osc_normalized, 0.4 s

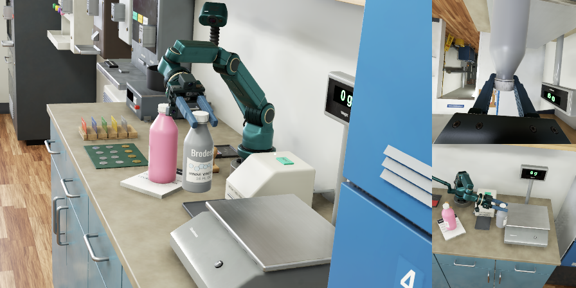R 310 358 294, -7 94 -35, -100 -7 0, 37. Camera 798 1643 680, -36 -88 -30, -93 36 6

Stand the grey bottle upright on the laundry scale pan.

[-0.385, 0.446, 0.034, 0.011, 0.003, 0.123, 0.32]
